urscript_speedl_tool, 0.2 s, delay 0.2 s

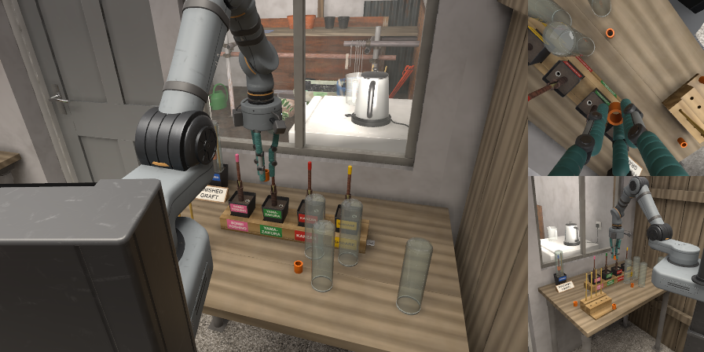R -23 478 881, -1 100 0, -33 0 -94, 22. Base. Camera 723, -3 48 87, 100 5 0

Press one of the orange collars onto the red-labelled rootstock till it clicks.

speedl(in_tool([0.184, -0.149, -0.105, 0.00, 0.00, 0.00]), a=5)
rq_move(255)
set_base([0.000, 0.000, 0.00])
